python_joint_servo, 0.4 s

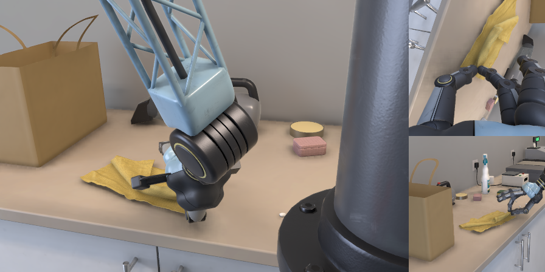R joints -96 59 -28 130 14 -41 35, 370 547 40, 56 47 -68, 52 45 73, 0, tips 0 -10 176, 30 95 176, 0 11 180, -30 94 176. Torso joints 690. Camera -197 211 424, 82 43 -38, 46 -89 -3
arm.servo_j([-1.681, 1.034, -0.493, 2.265, 0.241, -0.712, 0.603])
arm.gripper.move(0.000)
arm.move_thumb(0.000, -0.010, 0.176)
arm.move_index(0.030, 0.095, 0.176)
arm.move_middle(0.000, 0.011, 0.180)
arm.move_ring(-0.030, 0.094, 0.176)
torso.move(0.690)

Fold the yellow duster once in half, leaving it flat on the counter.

arm.servo_j([-1.684, 1.034, -0.495, 2.265, 0.245, -0.713, 0.601])
arm.gripper.move(0.001)
arm.move_thumb(0.000, -0.005, 0.172)
arm.move_index(0.030, 0.109, 0.169)
arm.move_middle(0.000, -0.001, 0.173)
arm.move_ring(-0.030, 0.109, 0.169)
